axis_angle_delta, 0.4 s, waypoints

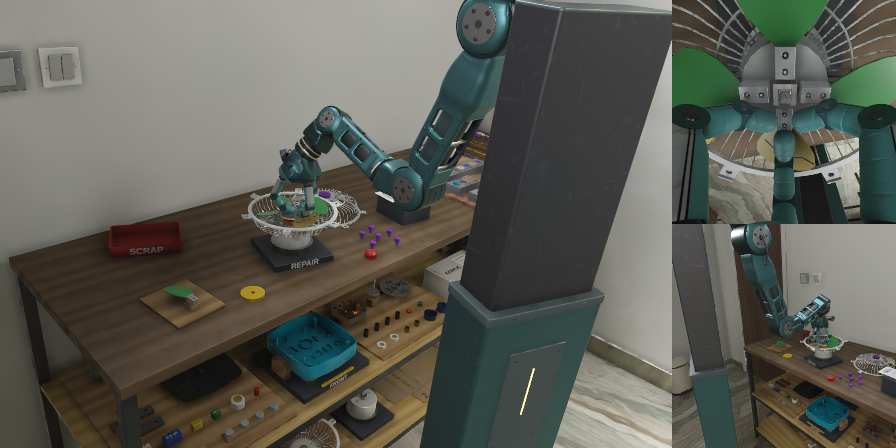R 458 184 944, 0 0 -100, -40 -92 0, 12, tips 0 -16 137, 14 8 136, -9 5 136. Base. Camera -706 627 1530, 81 -38 -44, -39 -92 7

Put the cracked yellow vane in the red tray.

position: 0.1 0.0 0.4; gripper: 0.0; thumb: 0.0 0.8 -0.5; index: -1.0 -0.6 -0.7; middle: 0.8 -0.4 -0.6
base: 0.0 0.0 0.0
